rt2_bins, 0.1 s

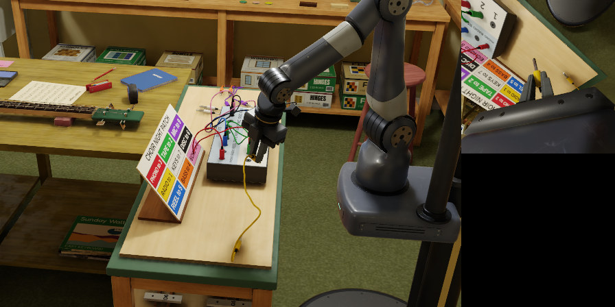R 415 113 213, 18 -16 -97, -77 58 -24, 14. Base. Camera 378 1486 998, 7 -87 -49, -100 -9 2

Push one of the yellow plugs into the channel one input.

0 130 107 124 143 117 118 254 128 128 128
